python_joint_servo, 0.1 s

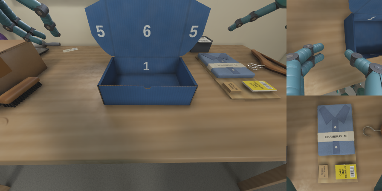R joints 58 63 -35 78 -116 70 -69, 637 -403 939, 50 1 -87, 1 -100 0, 126, tips 0 -102 126, 12 102 129, -12 102 129. L joints 87 82 -83 106 -85 49 -52, 525 262 959, 35 -29 -89, -15 -96 25, 41, tips 0 29 146, 12 -28 146, -12 -28 147. Torso joints 477. Base. Head 0 42. Camera 191 0 1037, 74 0 -67, 0 -100 0
right.servo_j([1.006, 1.103, -0.610, 1.367, -2.031, 1.222, -1.207])
right.gripper.move(0.126)
right.move_thumb(0.000, -0.102, 0.126)
right.move_index(0.012, 0.102, 0.129)
right.move_middle(-0.012, 0.102, 0.129)
left.servo_j([1.523, 1.425, -1.451, 1.855, -1.492, 0.854, -0.912])
left.gripper.move(0.041)
left.move_thumb(0.000, 0.029, 0.146)
left.move_index(0.012, -0.028, 0.146)
left.move_middle(-0.012, -0.028, 0.147)
torso.move(0.477)
base.move(0.000, 0.000, 0.000)
head.move(0.000, 0.733)

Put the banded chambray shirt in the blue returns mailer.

right.servo_j([1.052, 1.183, -0.639, 1.438, -1.991, 1.199, -1.159])
right.move_index(0.012, 0.103, 0.128)
left.servo_j([1.392, 1.458, -1.198, 1.906, -1.554, 0.950, -0.882])
left.move_thumb(0.000, 0.030, 0.146)
left.move_middle(-0.012, -0.028, 0.146)
torso.move(0.457)
